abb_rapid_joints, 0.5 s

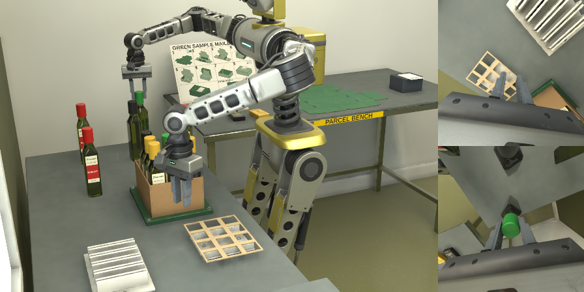R joints 114 80 -124 100 92 -80 -62, 389 -444 972, -1 0 -100, 99 -17 -1, 33. L joints 103 66 -123 93 -86 68 57, 437 391 922, 0 0 -100, 52 -85 0, 22. Torso joints 464. Base. Camera 714 1587 1522, -28 -89 -35, -95 31 -3
T_ROB_R: MoveAbsJ [113.6,80.5,-123.6,99.7,92.4,-79.5,-62.3], vmax, fine, tool0;
T_ROB_R: g_MoveTo 33.1;
T_ROB_L: MoveAbsJ [102.7,65.8,-123.5,93.4,-85.9,68.0,56.8], vmax, fine, tool0;
T_ROB_L: g_MoveTo 22.2;
Set_torso [463.9];
Set_base [0.0,0.0,0.0];

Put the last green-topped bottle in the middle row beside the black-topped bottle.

T_ROB_R: MoveAbsJ [116.8,81.1,-119.9,105.0,93.3,-85.9,-57.4], vmax, fine, tool0;
T_ROB_R: g_MoveTo 22.8;
T_ROB_L: MoveAbsJ [102.7,65.9,-123.5,93.4,-85.9,67.9,56.7], vmax, fine, tool0;
